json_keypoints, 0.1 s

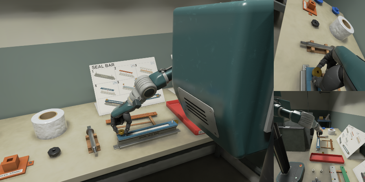R 458 163 74, -1 2 -100, 45 89 1, 9, tips 15 29 124, 15 64 125, 7 44 66, -9 41 58, -21 41 53. Camera -214 289 526, 89 -27 -37, -31 -95 -5
{"arm": {"points": [459.4, 160.8, 194.3, 451.6, 149.5, 74.2, 464.8, 175.8, 74.4], "thumb": [15.3, 29.3, 124.1], "index": [15.3, 63.8, 125.2], "middle": [6.6, 43.6, 65.7], "ring": [-9.4, 40.7, 58.1], "little": [-21.3, 40.7, 53.2]}}

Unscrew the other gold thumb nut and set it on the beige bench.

{"arm": {"points": [459.4, 161.3, 194.6, 453.6, 154.2, 74.5, 462.6, 172.0, 74.7], "thumb": [16.3, 45.4, 119.9], "index": [17.8, 47.5, 120.1], "middle": [6.6, 44.1, 63.3], "ring": [-9.5, 40.7, 57.9], "little": [-21.3, 41.7, 51.2]}}
